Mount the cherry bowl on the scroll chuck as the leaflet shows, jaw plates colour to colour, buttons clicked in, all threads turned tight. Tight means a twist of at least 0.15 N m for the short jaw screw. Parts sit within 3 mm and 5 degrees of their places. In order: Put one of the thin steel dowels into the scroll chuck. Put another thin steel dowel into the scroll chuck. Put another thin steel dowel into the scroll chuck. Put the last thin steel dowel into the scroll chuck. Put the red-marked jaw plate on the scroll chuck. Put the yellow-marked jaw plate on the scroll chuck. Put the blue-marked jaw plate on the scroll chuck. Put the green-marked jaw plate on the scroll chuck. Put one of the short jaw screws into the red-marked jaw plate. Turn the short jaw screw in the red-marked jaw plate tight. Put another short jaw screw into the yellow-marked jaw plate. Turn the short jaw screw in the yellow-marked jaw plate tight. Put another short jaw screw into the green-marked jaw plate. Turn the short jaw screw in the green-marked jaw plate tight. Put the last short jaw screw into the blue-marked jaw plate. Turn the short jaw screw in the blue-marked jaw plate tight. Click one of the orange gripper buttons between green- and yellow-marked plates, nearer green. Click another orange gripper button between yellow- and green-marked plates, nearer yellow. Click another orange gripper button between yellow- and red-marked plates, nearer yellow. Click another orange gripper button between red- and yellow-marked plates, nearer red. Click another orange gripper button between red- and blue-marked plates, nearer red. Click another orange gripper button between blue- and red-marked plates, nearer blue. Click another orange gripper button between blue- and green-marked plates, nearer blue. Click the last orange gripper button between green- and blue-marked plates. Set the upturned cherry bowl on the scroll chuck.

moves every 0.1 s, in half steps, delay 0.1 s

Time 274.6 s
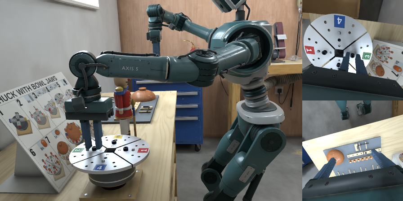C515 R506533578500600500486500401110e543492642 L458572408499600500400499502018e531527424

L500498500500382500500
L500500500500382500500
L500500500500382500500
L500500500500384500500
L500500500500384500500e500496500
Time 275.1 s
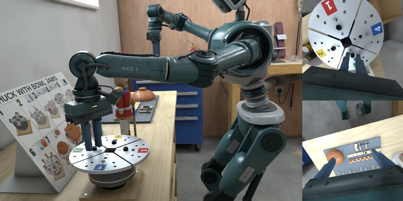C515 R506533578499600500486500401110e543492642 L458572408499600499448499415018e531528425

L500500500500384500500
L501498498502384501500
L503500500502384501500
L500500500500384500500
L500500500500384500500
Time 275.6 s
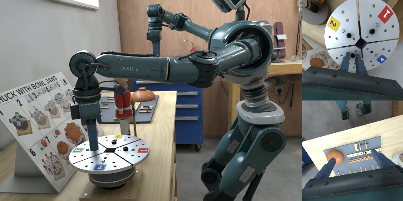C515 R506533578499600500486500401110e543492642 L458572408499600500547500412018e531528424

L499500502500382500500
L500500500500384500500
L500500500500384500500e500498500
L500500500500384500500
L500500500500382500500
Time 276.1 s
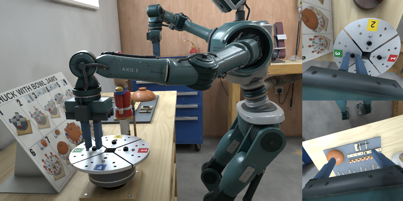C515 R506533578499600500486500401110e543492642 L458572408499600500600501496018e531529425

L500500500500384500500
L500500500500386500500
L500500500500404500500
L500500500500426500500
L500500500500458500500
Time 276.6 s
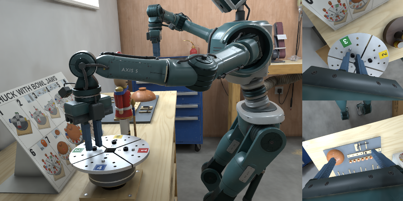C515 R506533578499600500486500401110e543492642 L458572408499600500562501579018e530530426

L500500500500484500500
hold
hold
L500500500500500500482
hold
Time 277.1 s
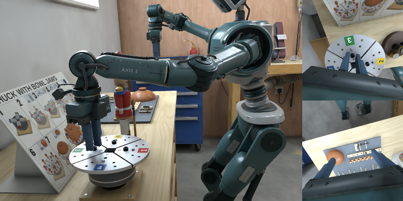C515 R506533578499600500486500401110e543492642 L458572408499600500551500586015e530530426

hold
hold
L500500500500526500500
L500500500500570500500
L500500500500602500500e505494497
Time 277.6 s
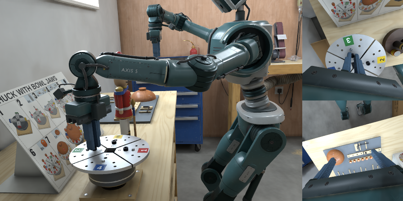C515 R506533578499600500486500401110e543492642 L458572408500600500568501573010e530530426

L500500500500614500500
L500500500500616500500
L500500500500618500500
L500500500500618500500
L500500500500616500500e503494497
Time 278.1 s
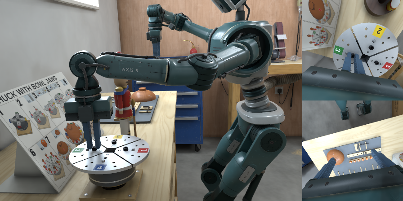C515 R506533578499600500486500401110e543492642 L458572408499600500598501479010e531529425

L500500500500616500500
L500500500500616500500
L500500500500618500500
L500500500500616500500
L500500500500618500500e500492497
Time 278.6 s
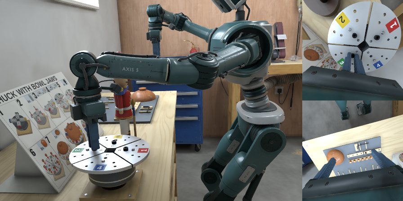C515 R506533578499600500486500401110e543492642 L458572408499600500521500402010e531528424

L500500500500616500500
L500500500500616500500
L500500500500616500500
L499500502500616500500
L499500502500616500500
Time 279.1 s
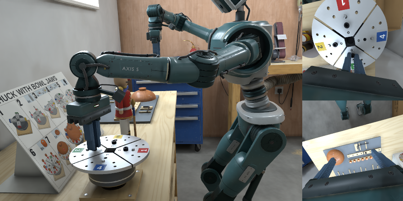C515 R506533578499600500486500401110e543492642 L458572408499600500434499425010e532527424

L499500502500618500500
L499500502500618500500e500494500
L500500500500616500500
L500500500500616500500
L500500500500616500500
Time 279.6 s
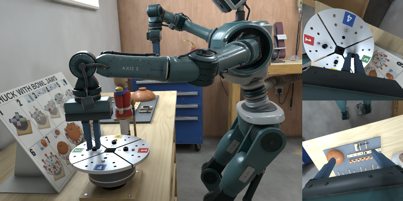C515 R506533578499600500486500401110e543492642 L458572408499600500402499519010e531527424

L499500502500616500500
L499500502500606500500
L500500500500588500500e504492498
L500500500500558500510
L500500500500528500508
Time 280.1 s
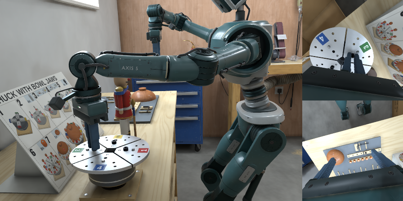C515 R506533578499600500486500401110e543491642 L458572408499600500448500586014e531526424

hold
hold
L500500500500476500500
L500500500500432500500
L500500500500396500500
